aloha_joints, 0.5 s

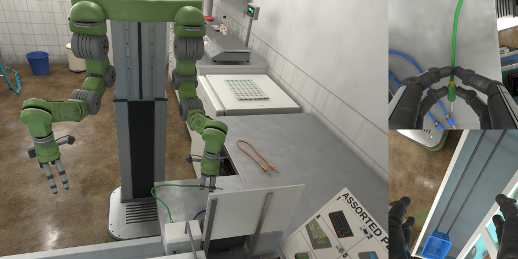R joints 20 -23 84 57 105 165 59, 443 -328 981, -1 0 -100, 90 44 0, 126, tips 18 -74 147, 18 74 147, -18 74 147, -18 -74 147. L joints 3 -13 64 61 121 147 101, 493 222 912, -1 0 -100, -96 29 1, 0, tips 19 7 145, 18 -8 144, -18 -14 146, -18 10 146. Torso joints 740. Base. Camera 1242 -55 1694, -80 22 -55, 21 97 8
[0.060, -0.224, 1.115, 1.058, 2.115, 2.557, 1.758, 0.00, 0.019, 0.007, 0.145, 0.018, -0.008, 0.144, -0.018, -0.014, 0.146, -0.018, 0.010, 0.146, 0.348, -0.405, 1.470, 0.994, 1.836, 2.873, 1.029, 1.00, 0.018, -0.074, 0.147, 0.018, 0.074, 0.147, -0.018, 0.074, 0.147, -0.018, -0.074, 0.147, 0.740, 0.000, 0.000, 0.000]

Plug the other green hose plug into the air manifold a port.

[0.053, -0.152, 1.094, 0.979, 2.173, 2.463, 1.500, 0.00, 0.019, -0.023, 0.123, 0.018, 0.033, 0.111, -0.018, 0.033, 0.110, -0.018, -0.036, 0.109, 0.348, -0.406, 1.470, 0.995, 1.836, 2.872, 1.029, 1.00, 0.018, -0.074, 0.147, 0.018, 0.074, 0.147, -0.018, 0.074, 0.147, -0.018, -0.074, 0.147, 0.740, 0.000, 0.000, 0.000]
